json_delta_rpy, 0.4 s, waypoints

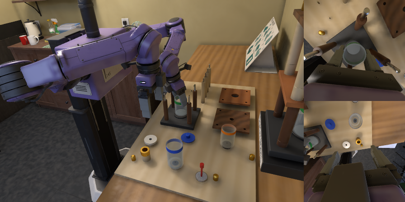R 447 -268 263, 0 0 -100, 0 -100 0, 94. L 457 1 116, 18 18 -97, 71 -70 0, 57. Base. Camera 696 -769 627, -38 76 -53, 92 39 -10

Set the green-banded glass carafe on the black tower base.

{"left": {"position": {"x": -0.3, "y": 0.7, "z": -5.8}, "grip": 0.55}}
